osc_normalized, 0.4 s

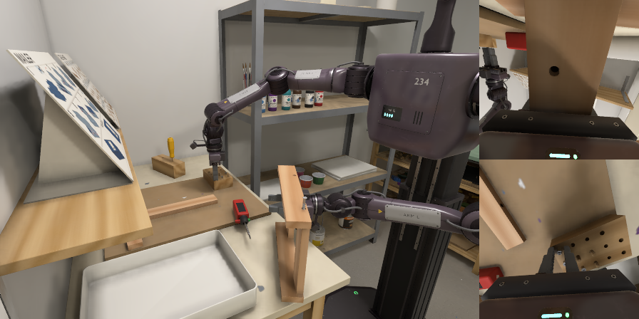R 508 -543 78, 0 0 -100, -34 -94 0, 19. L 461 -159 129, 86 -50 0, 50 86 0, 59. Base. Camera 890 482 574, -41 -84 -36, -90 44 -1

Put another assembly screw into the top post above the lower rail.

[-0.003, -0.003, 0.000, 0.000, 0.000, 0.000, 1.00, 0.000, 0.000, 0.000, 0.000, 0.000, 0.000, 0.10, 0.000, 0.000, 0.000]
